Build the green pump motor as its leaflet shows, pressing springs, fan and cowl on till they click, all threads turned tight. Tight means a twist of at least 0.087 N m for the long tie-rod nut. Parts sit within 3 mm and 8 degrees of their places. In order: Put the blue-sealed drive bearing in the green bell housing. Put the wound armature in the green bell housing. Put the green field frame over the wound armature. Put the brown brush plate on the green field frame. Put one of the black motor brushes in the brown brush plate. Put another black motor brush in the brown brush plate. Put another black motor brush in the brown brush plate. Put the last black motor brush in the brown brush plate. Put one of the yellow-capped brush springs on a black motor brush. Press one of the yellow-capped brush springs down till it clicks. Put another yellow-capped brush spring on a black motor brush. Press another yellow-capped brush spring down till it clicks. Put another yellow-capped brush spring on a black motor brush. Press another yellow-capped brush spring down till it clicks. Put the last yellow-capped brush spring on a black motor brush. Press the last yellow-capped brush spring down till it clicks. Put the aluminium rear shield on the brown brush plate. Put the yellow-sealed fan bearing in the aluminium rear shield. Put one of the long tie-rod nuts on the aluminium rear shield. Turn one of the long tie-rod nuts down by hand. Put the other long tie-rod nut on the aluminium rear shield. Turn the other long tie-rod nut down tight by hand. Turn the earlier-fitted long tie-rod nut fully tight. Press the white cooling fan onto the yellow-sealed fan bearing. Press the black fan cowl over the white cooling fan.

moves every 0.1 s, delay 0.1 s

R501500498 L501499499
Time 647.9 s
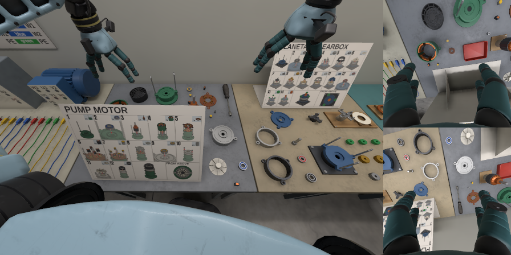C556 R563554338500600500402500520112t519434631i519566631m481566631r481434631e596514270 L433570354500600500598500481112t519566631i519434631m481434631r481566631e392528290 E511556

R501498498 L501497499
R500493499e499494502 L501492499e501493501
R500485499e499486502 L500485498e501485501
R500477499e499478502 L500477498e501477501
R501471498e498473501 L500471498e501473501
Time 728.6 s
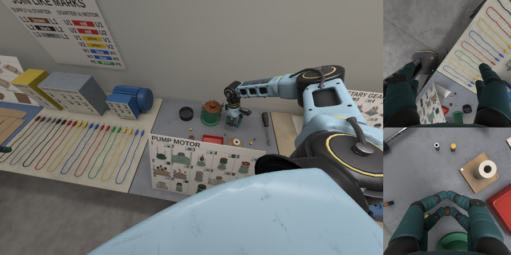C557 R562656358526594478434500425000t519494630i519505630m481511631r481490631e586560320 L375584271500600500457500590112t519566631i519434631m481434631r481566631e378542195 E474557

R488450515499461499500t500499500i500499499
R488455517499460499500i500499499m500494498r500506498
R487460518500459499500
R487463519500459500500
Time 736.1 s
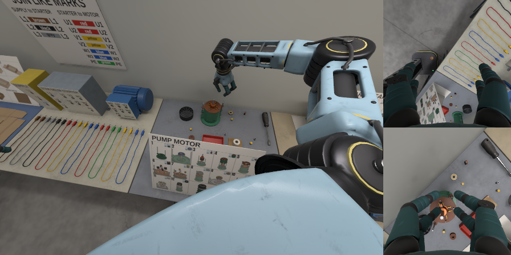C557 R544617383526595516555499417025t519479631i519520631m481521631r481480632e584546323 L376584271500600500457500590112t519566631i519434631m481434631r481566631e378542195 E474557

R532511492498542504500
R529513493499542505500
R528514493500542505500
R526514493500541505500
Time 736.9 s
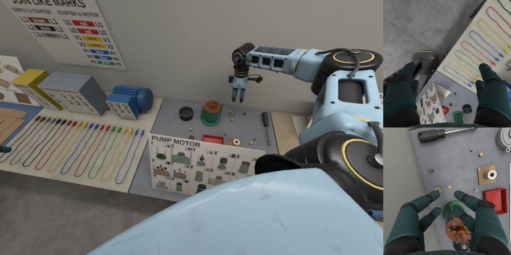C557 R563626378517598492460499409025t519479631i519521631m481521631r481480632e590550319 L375584271500600500457500590112t519566631i519434631m481434631r481566631e378542195 E474557

R522518497503541504500
R522518497504541504500
R521518498504542503500
R521520499505542502500
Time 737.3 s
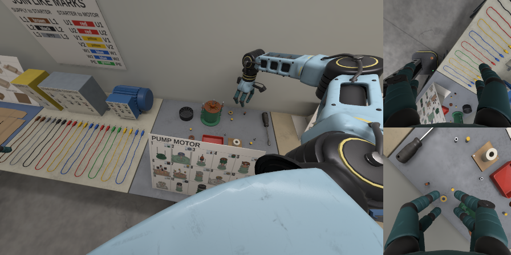C557 R570633377508599489421499439025t519479631i519521631m481521631r481480632e593552317 L375584271500600500457500590112t519566631i519434631m481434631r481566631e378542195 E474557

R520521500505542502500
R520523501505541501500
R520524502505541501500
R520526504505541500500
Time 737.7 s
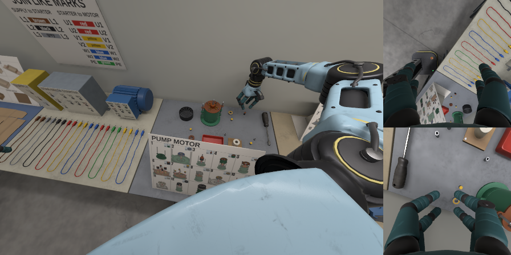C557 R577640378501600492401500484025t519479631i519521631m481521631r481480632e595554315 L375584271500600500457500590112t519566631i519434631m481434631r481566631e378542195 E474557

R520529507505541500500
R518531509505539499500
R515530509504533499500
R511526508504525498500
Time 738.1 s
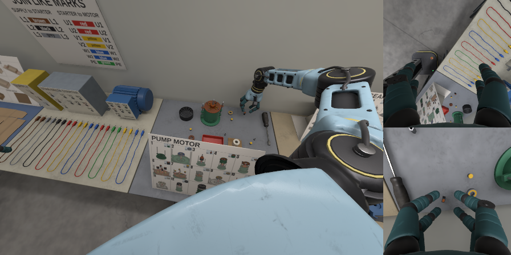C557 R583651381499600497405500532025t519479631i519521631m481521631r481480632e594558315 L375584271500600500457500590112t519566631i519434631m481434631r481566631e377542195 E474557

R507516505503514499500
R503507502
hold
R500499499500500500500
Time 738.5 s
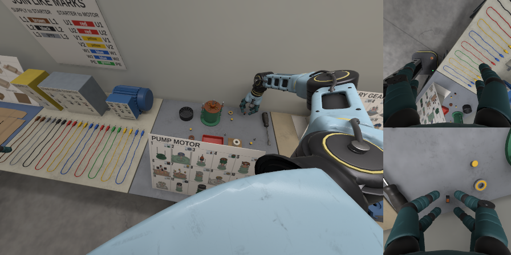C557 R586656383500600500412500548025t519479631i519521631m481521631r481480632e591562317 L375584271500600500457500590112t519566631i519434631m481434631r481566631e378542195 E474557

hold
hold
hold
hold
R499512499
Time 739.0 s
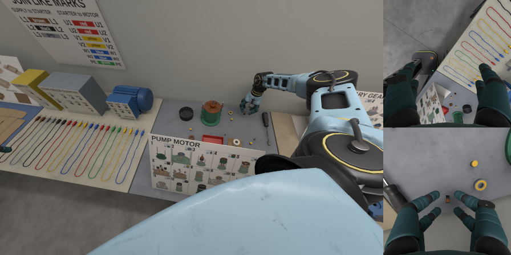C557 R585656383500600500412500548025t519479631i519521631m481521631r481480632e591562317 L375584271500600500457500590112t519566631i519434631m481434631r481566631e378542195 E474557

R499524499
R499531499
R499529499
R499519499
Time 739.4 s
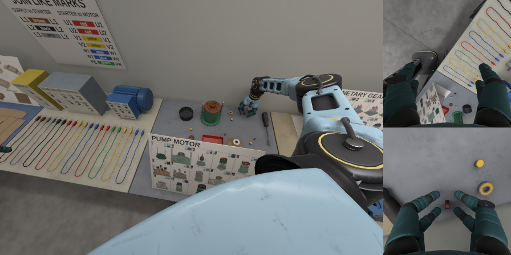C557 R585664383500600500412500547025t519479631i519521631m481521631r481480632e587566319 L375584271500600500457500590112t519566631i519434631m481434631r481566631e378542195 E474557

hold
hold
hold
hold
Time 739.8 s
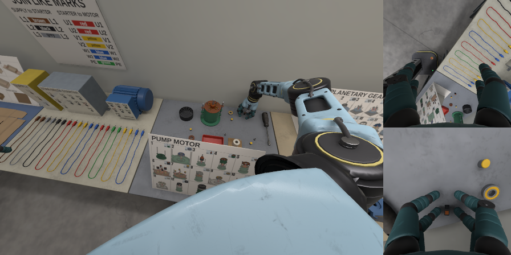C557 R585668383500600500412500547025t519479631i519521631m481521631r481480632e585569319 L375584271500600500457500590112t519566631i519434631m481434631r481566631e378542195 E474557

hold
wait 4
Rt500506500i500494500m500495500r500506500
R500499499
Rt500506500i500494500m500495500r500506500
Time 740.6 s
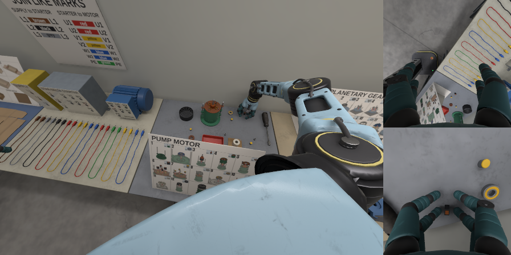C557 R585668383500600500412500547020t519482631i519518631m481519631r481482632e585569319 L375584271500600500457500590112t519566631i519434631m481434631r481566631e378542195 E474557

Rt500506500i500494500m500495500r500506500
Rt500506500i500494500m500495500r500506500
Rt500506500i500494500m500495500r500506500
Rt500506500i500494500m500495500r500506500
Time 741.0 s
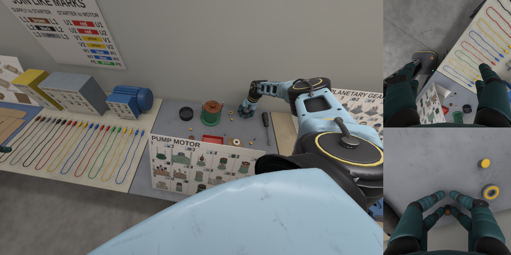C557 R585668383500600500412500547005t519490631i519511631m481513631r481489632e585569319 L375584271500600500457500590112t519566631i519434631m481434631r481566631e378542195 E474557

Rt500505500i500494500m500500499r500501499
R500492499t500502499i500497498m500495498r500506497
R499481498t500506496i500490494m500487494r500513493e510483498
R496465495500494500500t500502498i500496497m500493498r500507497
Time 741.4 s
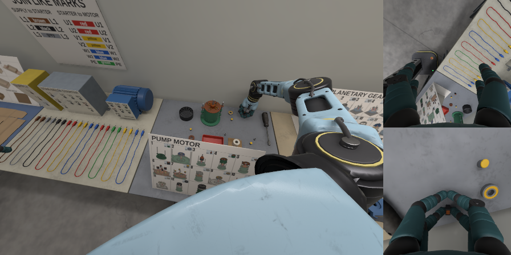C557 R585666383500600500412500548000t519494631i519507631m481513631r481490632e585569319 L375584271500600500457500590112t519566631i519434631m481434631r481566631e378542195 E474557

R490452490500485500500
R482445487500475500500
R475444486500467500500i500497499
R470447487500463500500
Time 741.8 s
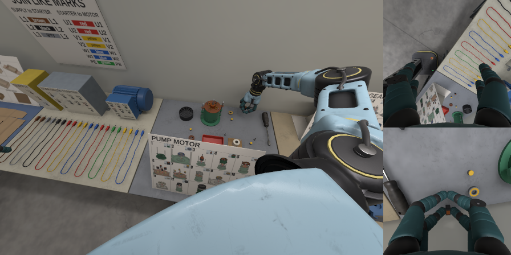C557 R581651380500600501405500530000t519494630i519507630m481513632r481491631e594558316 L375584271500600500457500590112t519566631i519434631m481434631r481566631e377542195 E474557

R466452488499461500500
R463457490499460500500
R460461490499459500500
R457465490499459500500
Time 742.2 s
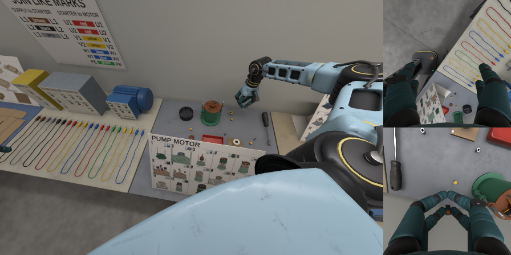C557 R569635377500600501401500485000t519494630i519507630m481513632r481491631e599553311 L375584271500600500457500590112t519566631i519434631m481434631r481566631e377542195 E474557

R452469490499459500500
R448477491499461500500e484491515 Le500499502
R444486491500464500500
R448495492500471500500
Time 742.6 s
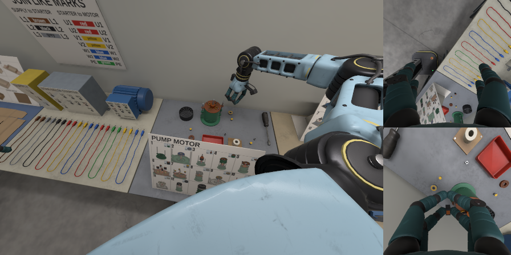C557 R553625374500600500419500441000t519494630i519507630m481513632r481491631e597550313 L375584271500600500457500590112t519566631i519434631m481434631r481566631e377542196 E474557

R457503493500479500500
R472507495499487501500
R486505497
R496502498500498501500
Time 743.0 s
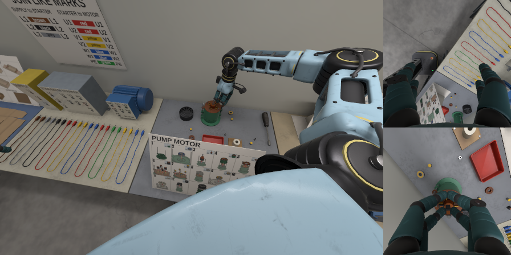C557 R539626372501600500436500423000t519494630i519507630m481513632r481491631e591549319 L376584271500600500457500590112t519566631i519434631m481434631r481566631e378542195 E474557

hold
hold
hold
R501507500497501502500
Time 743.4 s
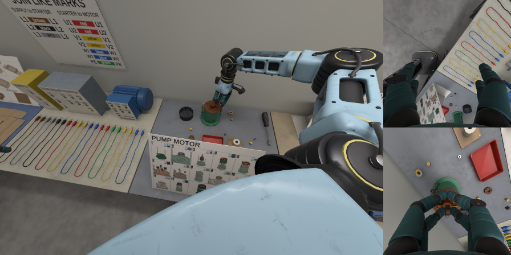C557 R538626372500600500437500423000t519494630i519507630m481513632r481491631e590550319 L375584271500600500457500590112t519566631i519434631m481434631r481566631e378542195 E474557

R503515501493502505500
R504521502489501508500
R504523502488501510500
R503519502489500510500
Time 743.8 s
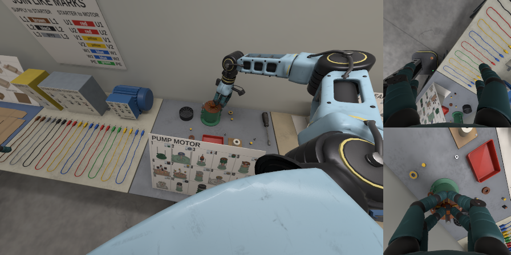C557 R539631372494599491436489424000t519494630i519507630m481513632r481491631e588551320 L375584271500600500457500590112t519566631i519434631m481434631r481566631e378542195 E474557

R502515501492500508500
R501508500
R501504499498500502500
R501503498
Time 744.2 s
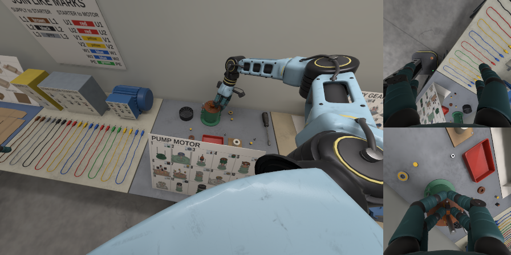C557 R539636373486597482437477425000t519494630i519507630m481513632r481491631e585555322 L375584271500600500457500590112t519566631i519434631m481434631r481566631e378542195 E474557

R501503498
R500503499
R500502499
hold
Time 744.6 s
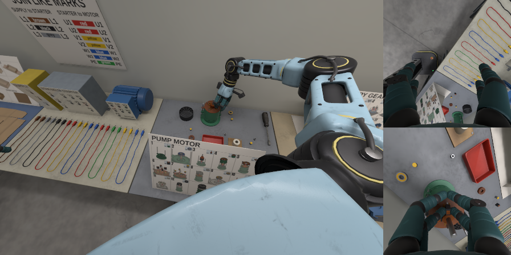C557 R539637373485597481437476426000t519494630i519507630m481513632r481491631e585555322 L375584271500600500457500590112t519566631i519434631m481434631r481566631e378542195 E474557

R501500500
R502500500
R502500500
R501500500502500498500
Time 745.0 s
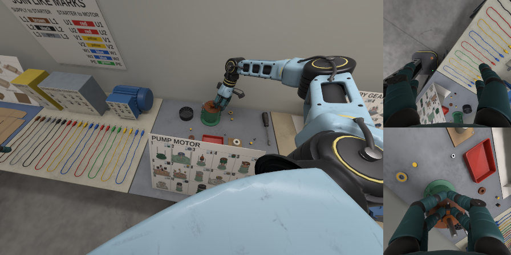C557 R539638373485597481437476426000t519494630i519507630m481513632r481491631e585556322 L375584271500600500457500590112t519566631i519434631m481434631r481566631e378542195 E474557

R500500499504500497500
R499500498507500495500
R498500497509500493500
R498501496511500491500
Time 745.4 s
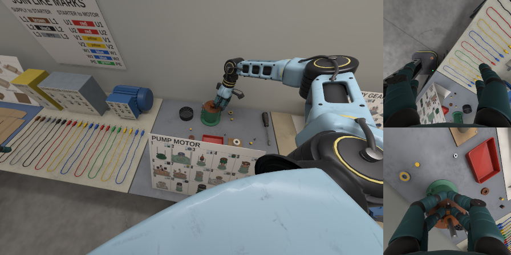C557 R539638373489599487437483424000t519494630i519507630m481513632r481491631e586555322 L375584271500600500457500590112t519566631i519434631m481434631r481566631e378542195 E474557

R497502496510500492500
R497501498507500494500
R498501499
hold
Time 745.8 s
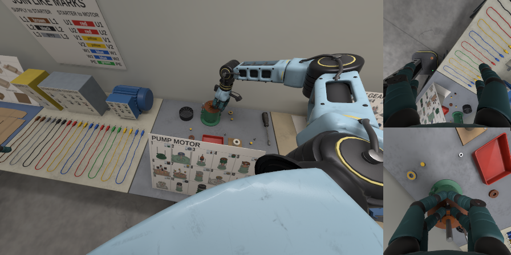C557 R539639373498600497436496423000t519494630i519507630m481513632r481491631e587554321 L375584271500600500457500590112t519566631i519434631m481434631r481566631e378542195 E474557

hold
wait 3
Rt500499499i500500499m500496498r500503498
Rt500493500i500506500m500501499r500497499
Rt500490501i500510501m500504500r500493500
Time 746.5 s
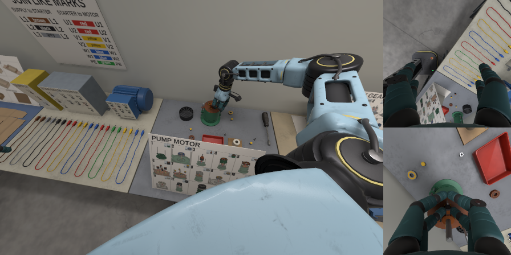C557 R538639373499600497436497423000t519493630i519507630m481513631r481490631e586554322 L375584271500600500457500590112t519566631i519434631m481434631r481566631e378542195 E474557

Rm500504500r500493500
hold
Rt500498500
Rr500499500
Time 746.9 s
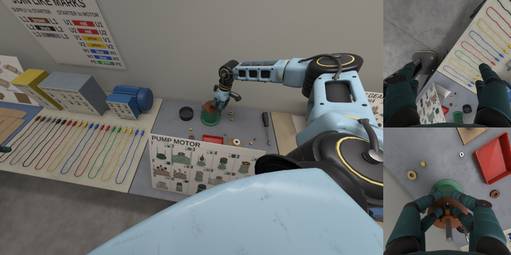C557 R538639373499600497436497423017t519483631i519517631m481517631r481483631e586554321 L375584271500600500457500590112t519566631i519434631m481434631r481566631e378542195 E474557

R500498499
R500493499
R500486499
R501476499
R501467499
